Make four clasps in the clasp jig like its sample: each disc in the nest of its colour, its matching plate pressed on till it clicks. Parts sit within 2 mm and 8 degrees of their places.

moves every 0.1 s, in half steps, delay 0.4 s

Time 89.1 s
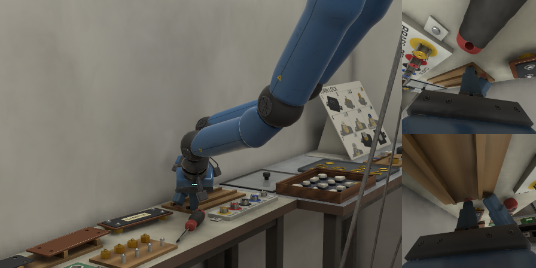C508 R485617698462579452578500438000e568533692 L496618694498582557400500497000e543537604

hold
R494508498
R494508495
R494508495
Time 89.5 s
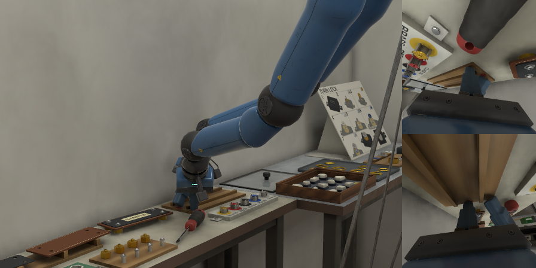C508 R484617698462579452578500438000e567532693 L496618694498582557400499497000e542537604

R495508496
R495508496
hold
R498502496
R500494497500500500525
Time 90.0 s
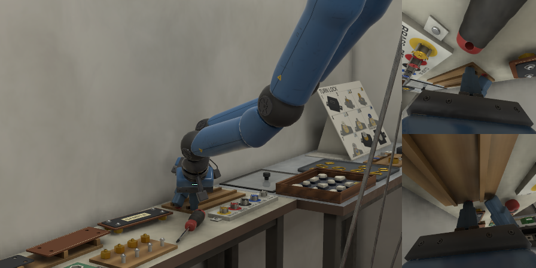C508 R484617697462579452578500438000e566532693 L496618694498582557400499496000e543537604

R495490496503500497500
R491490495504500495500
R491492495505500497500
R495496496
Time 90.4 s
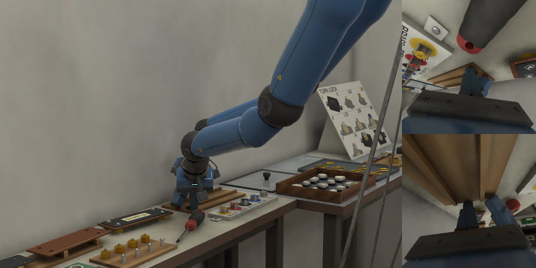C508 R484617697462579452578500438000e568533691 L496618694498582557400500496000e543537604

R496500499501500498500
hold
R497502503
hold
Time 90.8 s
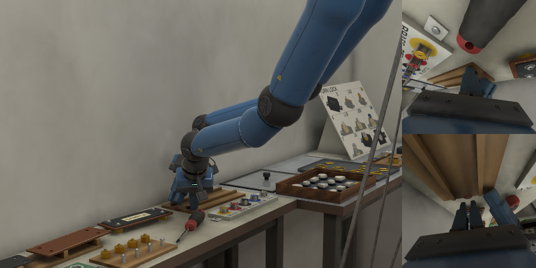C508 R482615695464582455578500438024e569534689 L496618694498582557400500496000e543537604

hold
R499506502
R499512502
R497516500500500497500
R497516500
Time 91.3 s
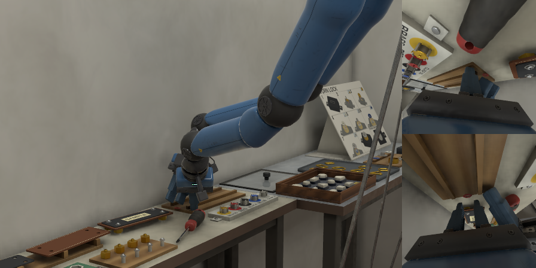C508 R482615695464582455578500438025e568534689 L496618694498582557400500497000e543537604

R497514500
R497512503
R497508503
hold
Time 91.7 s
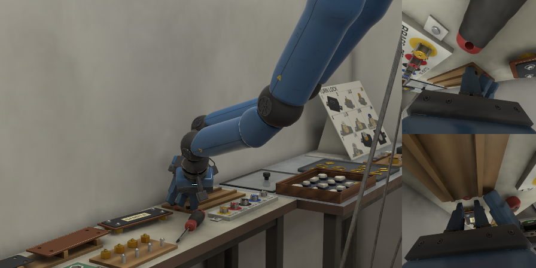C508 R482617695465582455578499438025e566532690 L496618694498582557400500497000e543537604

hold
R499504502500500500493
hold
hold
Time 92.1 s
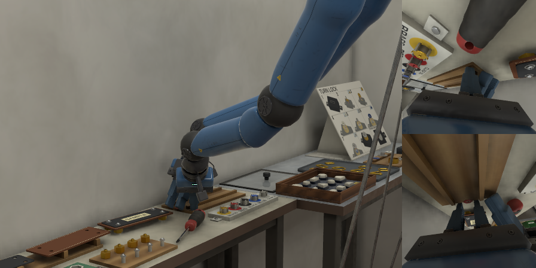C508 R482619695465582455578500438025e565531691 L496618694498582557400500497000e543537604

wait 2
R499496502
R499490502
R499492502
R497496503
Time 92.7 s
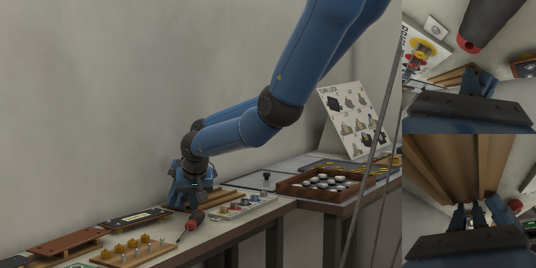C508 R482619695465582455578500438020e565531691 L496618695498582557400500497000e543537604

hold
hold
R499500502500504500500 L504508493
R502494501500510500500 L503498487
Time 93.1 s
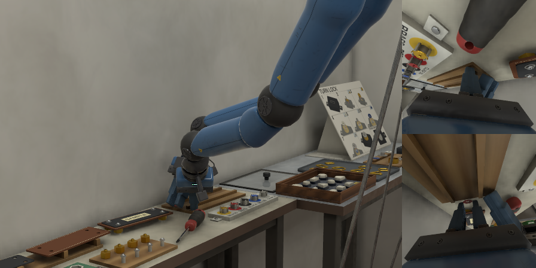C508 R482617695465582455578500438020e567533690 L496618695498582557400500497000e543537604

R507486501500518500500 L501482477
R511480499500524500500 L496464468
R518478497500530500500 L493448452
R524478496500534500500 L491438443
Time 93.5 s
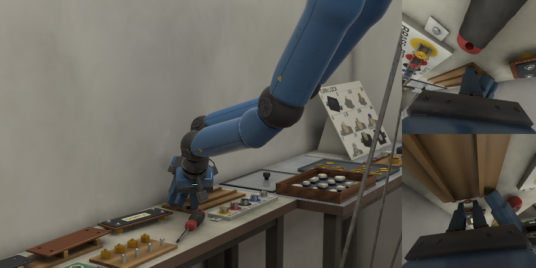C508 R482616696463582456576500435020e569535689 L496618693498583556400500497000e544539603

R527480499500536500500 L478438445499496502500
R528484500500536500500 L463440451497494503500
R528488500499536502500 L453440447496490505500
R528492500499536502500 L447442435495488506500
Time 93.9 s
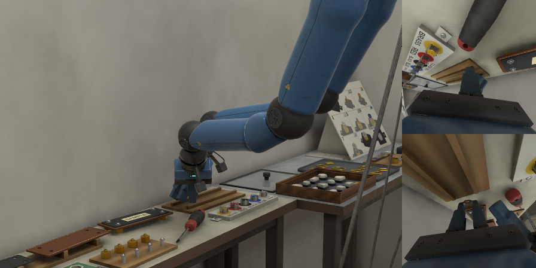C508 R487611695454582467557499418020e582543682 L494605682498583556400500496000e549544593

R531494500500536500500 L445458423495486506500
R534494500500538500500 L444476414493486505500
R535494498500536500500 L453500416493486505500
R534496500500536500500 L459518427493486505500
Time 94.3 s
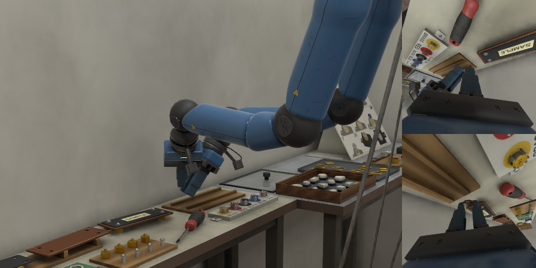C508 R492609695447582479536499407020e595548675 L485594671491584554401496490000e550546587

R533500501500536500500 L469524443495490503500
R534502500500536500500 L481520461497492503500
R534502500500536500500 L489514475497494503500
R534502500500538500500 L496508486
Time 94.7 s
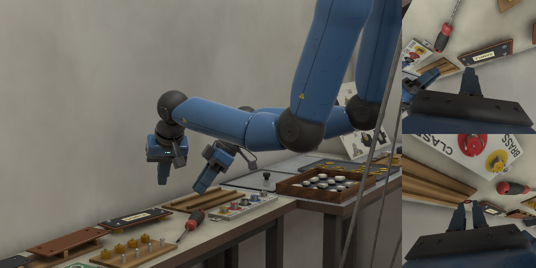C508 R501607695443582497505499400020e607550669 L473593652482586548403492478000e551547581

R536502501500538500500 L499504494
R536504501500536500500
R534508500500536500500
R533508498500536500500
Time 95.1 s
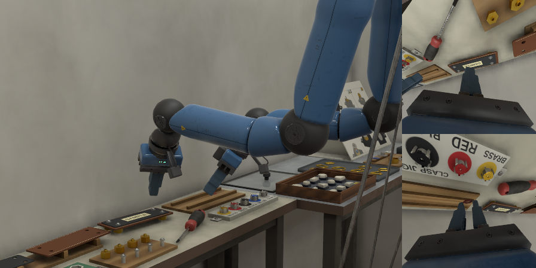C508 R507608695444582511480499402020e616551666 L471596647480586546404490476000e552548579

R530508499500532500500
R526508501500526500500
R521510499500518500500
R516510500500510500500
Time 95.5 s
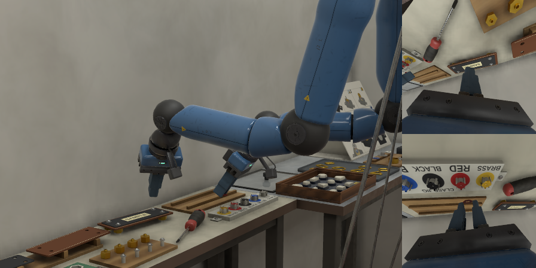C508 R515609695449582526454500411020e623550664 L471596647479586546404490476000e552548579

R510508501
R506504499
hold
hold
